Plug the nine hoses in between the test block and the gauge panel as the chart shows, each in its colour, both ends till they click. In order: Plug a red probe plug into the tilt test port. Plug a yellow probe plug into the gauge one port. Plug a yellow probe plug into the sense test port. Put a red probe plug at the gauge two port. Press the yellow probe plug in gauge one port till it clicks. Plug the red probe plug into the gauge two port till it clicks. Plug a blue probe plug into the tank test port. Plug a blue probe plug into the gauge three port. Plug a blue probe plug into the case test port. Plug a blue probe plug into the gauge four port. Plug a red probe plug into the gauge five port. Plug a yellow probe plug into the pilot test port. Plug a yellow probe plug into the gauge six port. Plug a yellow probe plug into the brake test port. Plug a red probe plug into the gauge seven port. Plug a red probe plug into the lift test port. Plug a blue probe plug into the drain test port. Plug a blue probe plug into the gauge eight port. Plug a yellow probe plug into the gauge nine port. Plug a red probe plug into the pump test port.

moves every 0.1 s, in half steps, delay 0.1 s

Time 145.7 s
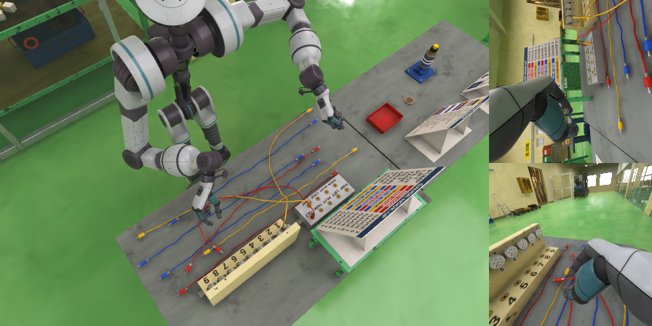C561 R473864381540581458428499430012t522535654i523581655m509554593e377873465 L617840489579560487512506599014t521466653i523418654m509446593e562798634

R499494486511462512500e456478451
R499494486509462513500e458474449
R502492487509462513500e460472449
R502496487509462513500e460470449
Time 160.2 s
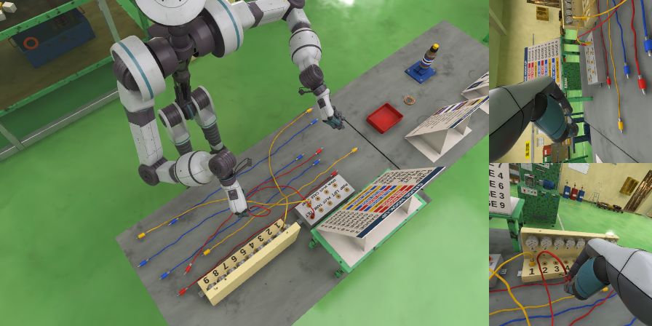C561 R507853386527596502508500400000t522545653i524574656m509556579e402869442 L617840489579560487512506599014t521466653i523418654m509446593e562798634

R521510492498526488500t502516495i503483495e512504510
R521512492497526486500t502514496i502486496e503498493
R520514488497526486500t502517495i502483495e504500497
R522516488497526486500t502519493i503481493e506500499
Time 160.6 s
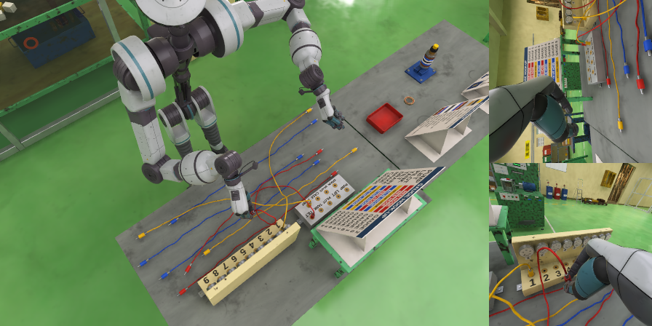C561 R512855384535593495489499401000t522545653i524575656m509556579e405870445 L617840489579560487511506599014t521466653i523418654m509446593e562798634

R524514487497526486500t502517494i503482494e507496493
R522514488497526486500t502513496i503485495e510498498
R524516485497526486500t502516495i503483495e509498496
R524516485495526487500t502514495i503485495e508496490
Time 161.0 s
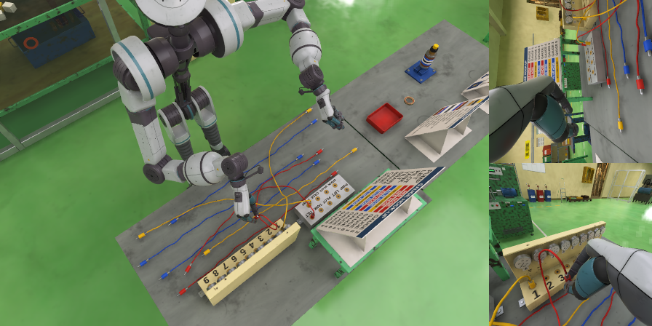C561 R517858381543590487471500404000t522545653i524575656m509556579e406870445 L617840489579560487511506599014t521466653i523418654m509446593e562798634

R523516481493526487500t501512496i501487496e513498495
R525522481493522487500t502515495i502484495e518502509
R533526471492514481500t502514496i502485496e500496488
R537530460490506480500t502513496i502487496e483490473
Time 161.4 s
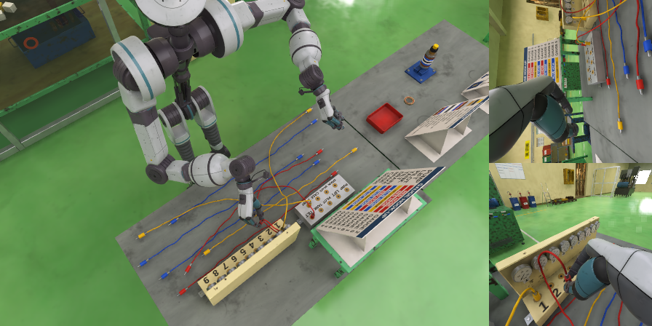C561 R522862376548585476456500410000t522545653i524574656m509556579e409869444 L617840489579560487511506599014t521466653i523418654m509446593e562798634

R525524469493502485500t502515495i502484495e482494479
R511510486t502518494i502482493e493498495
Rt502520493i503479493
Rt502514496i502486496
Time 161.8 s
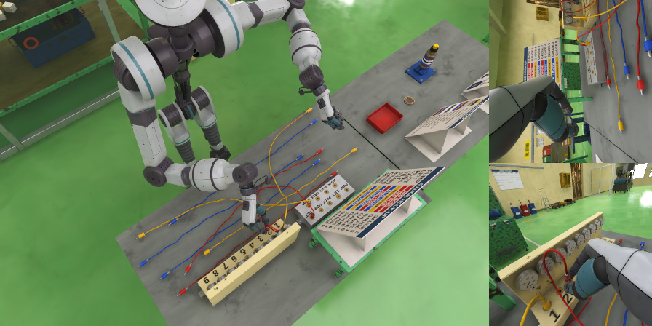C561 R527865371554579472454500411000t522545653i524574656m509556579e407868441 L616840489579560487512506599014t521466653i523418654m509446593e562798634

Rt502513496i502487496
hold
hold
R518506490498498498500t502515495i503485495
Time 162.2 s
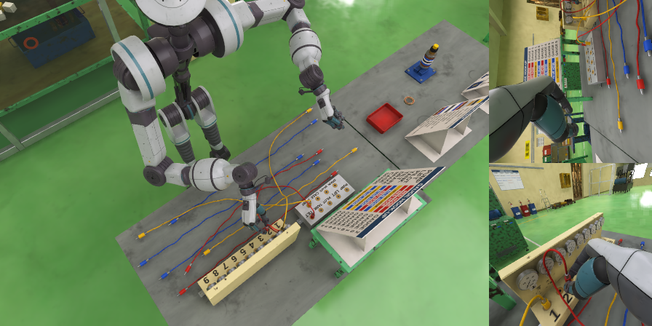C561 R527865371555579472454500411000t522545653i524575656m509556579e407868441 L617840489579560487512506599014t521466653i523418654m509446593e562798634

R537514483497498496500i503484495
R543522481
R536528485500500498500t502518494i502481494
R520526490t503521492i503478492
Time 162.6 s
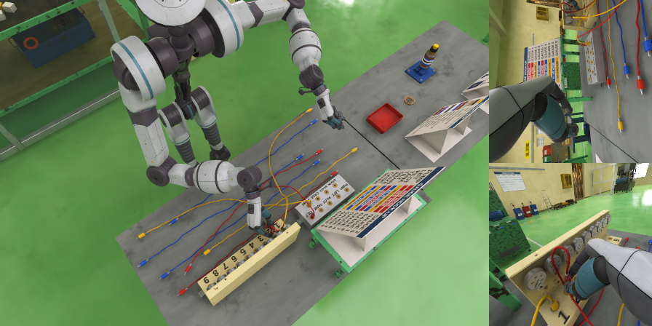C561 R533868368556578472455500411000t522545653i524574656m509556579e411868440 L617840489579560487511506599014t521466653i523418654m509446593e562798634

R505522495t501517495i503480493
R500512500t501514496i503483494
R498506500500500498500e493500497
R500500500
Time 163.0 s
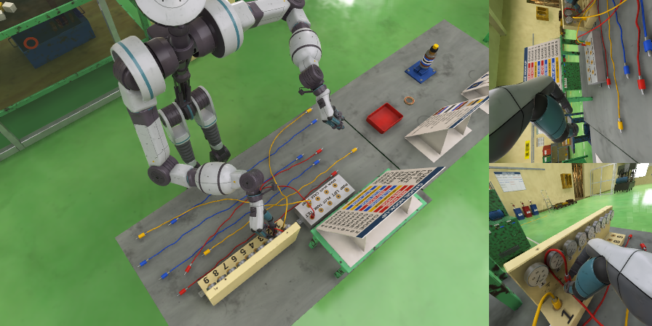C561 R535872367556578472455500411000t521544653i524574656m509556579e412868441 L616840489579560487512506599014t521466653i523418654m509446593e562798634

hold
hold
hold
hold
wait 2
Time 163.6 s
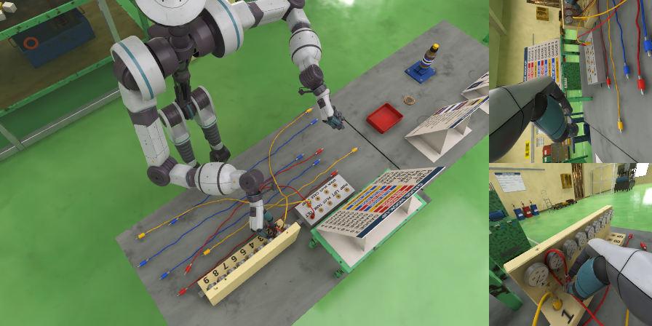C561 R535872367557577472455500411000t521544654i524573655m509556579e412868441 L617840489579560487512506599014t521466653i523418654m509446593e562798634

hold
hold
hold
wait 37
R500502502508510500500e514492487
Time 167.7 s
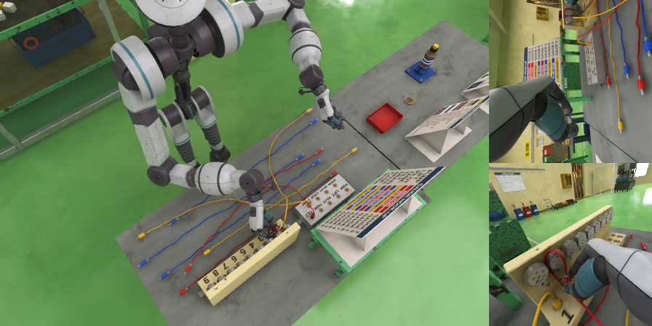C561 R535872367557577472455500411001t521544654i524573655m509556579e412868441 L617840489579560487512506599014t521466653i523418654m509446593e562798634

R500504502515518501500e524486477
R502504500512514500500t502517495i503482494
R502512498506506501500t502520493i503479492
R500514498t502519494i503480493
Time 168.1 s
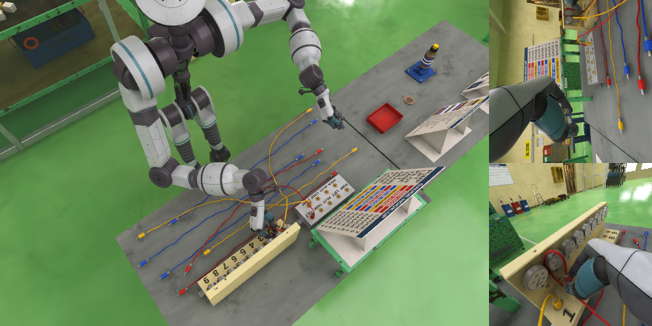C561 R535873368555579472448506415000t521544654i524573655m509556579e415866438 L617840489579560487511506599014t521466653i523418654m509446593e562798634

R500510500t502515495i503484495
hold
R500504500
Rt501515495
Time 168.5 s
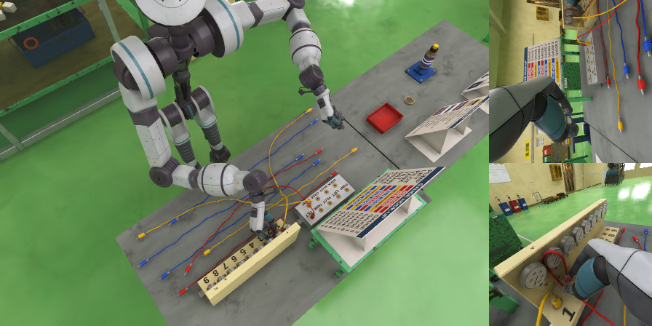C561 R535875367554579473448507415000t522544653i524574656m509556579e415866439 L616840489579560487512506599014t521466653i523418654m509446593e562798634

hold
hold
R500504500
R500510500e497500494
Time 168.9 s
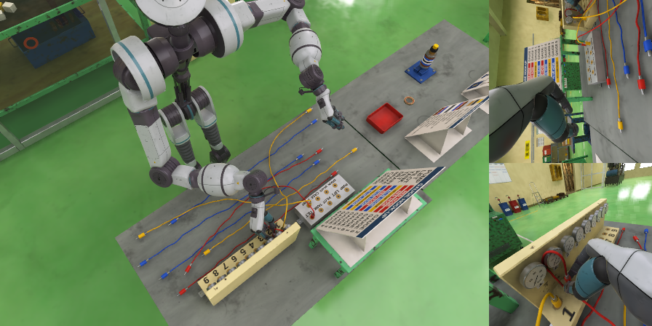C561 R535875367554579473448507415000t522544653i524574656m509556579e415866439 L617840489579560487512506599014t521466653i523418654m509446593e562798634

R500514500
R500514500t501516495i502482494
Rt500511496i501487495m500500502
R502502500t500502499i500497498m500499505
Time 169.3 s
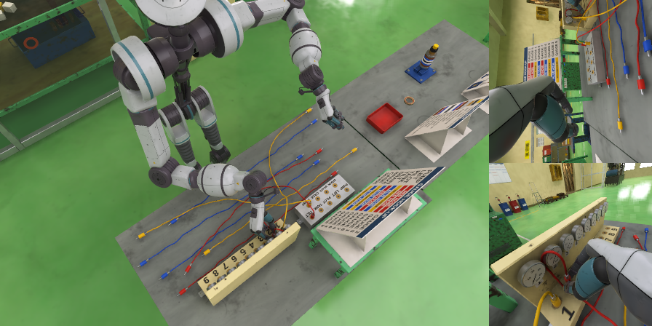C561 R535877367554579472448506415000t522544653i524574656m509556579e414866438 L616840489579560487512506599014t521466653i523418654m509446593e562798634

R502498500t500496500i500503499m500499511
R502492500t500495500i500504500m500499507
R502474498i500503500m500500504e501488475
R504460497t500502500i500499500m500500505e504482469
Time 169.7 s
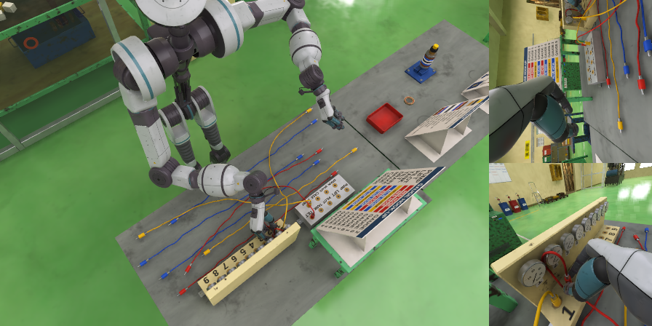C561 R535876367554579473448507415004t522541653i524576655m509554588e414867438 L617840489579560487512506599014t521466653i523418654m509446593e562798634

R501468496t501510498i501492498m500500503
Rt500502500i500499500m500500504
Rt499502500i500498500
Rt500501500i500499500
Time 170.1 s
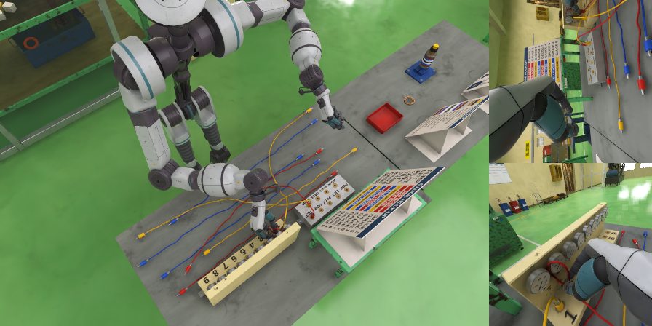C561 R535871367554579473448506415000t522545652i524572654m509554591e415864434 L617840489579560487512506599014t521466653i523418654m509446593e562798634

R500500500t501514496i502487496m500500498
R500506500t503525490i504476490m500499496
R500516500t500502500i500499500m500500501
R500528500t501512496i502489496m500500499
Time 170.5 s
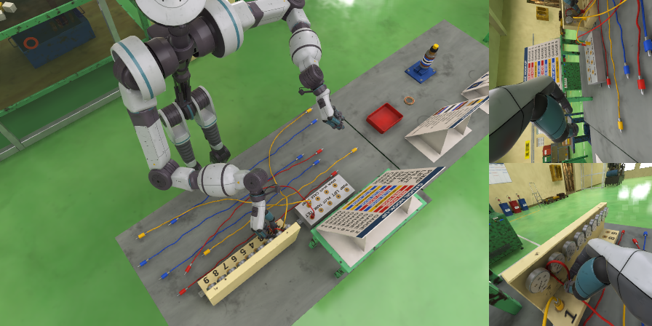C561 R535871367554579473448506415000t522547652i524570654m509554590e415864434 L617840489579560487512506599014t521466653i523418654m509446593e562798634

R500540502t502522492i504479492m500500497
R500544502t502527489i504475489
R500540500m500500496
R500528500i501476489m500500497
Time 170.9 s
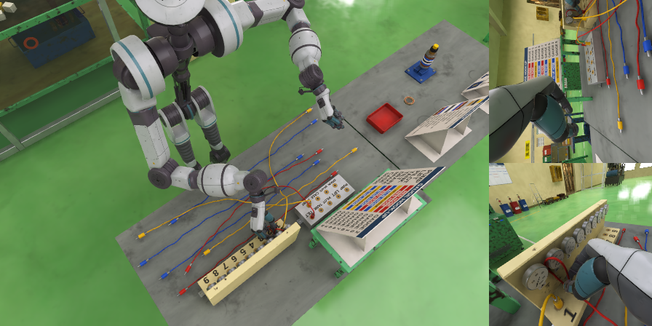C561 R535874367555579472448506415000t525547652i528569654m509554588e414865436 L616840489579560487512506599014t521466653i523418654m509446593e562798634

R501506496t497516493i494483492m500500499e502498491
R495486497t495498500i491498498m500500504
R479480508t498486502i495510501m500500507
R463472519t500485502i497513501m500501507
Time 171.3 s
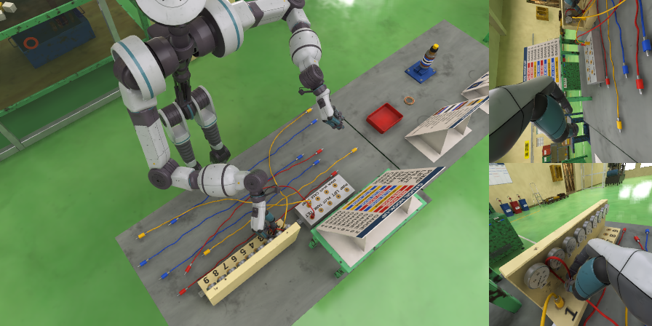C561 R536874367555579473448506415000t522548651i526570654m509554586e414865435 L617841489579560487511506599014t521466653i523418654m509446593e562798634

R469474520t500487501i497513501
Rt500494501i499505501
Rt500499500
hold
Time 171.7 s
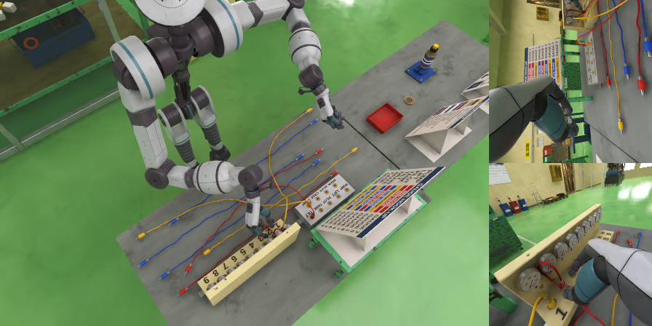C561 R530869370555579472448506415016t522533653i523583655m509555593e411866436 L616840489579560487512507599014t521466653i523418654m509446593e562798634

R502502498
Rt500501500
hold
R496500501
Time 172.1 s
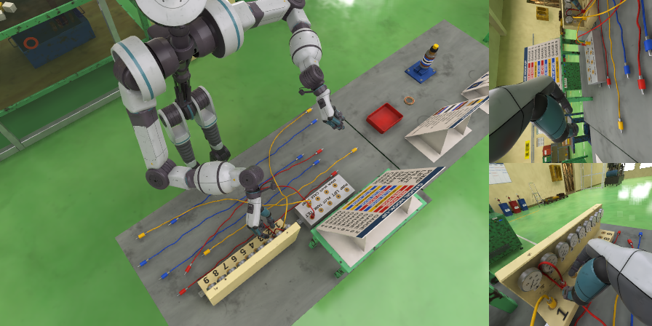C561 R531870370554579473448506415014t522534653i523582655m509555593e411866436 L617840489579560487512506599014t521466653i523418654m509446593e562798634

hold
hold
hold
hold
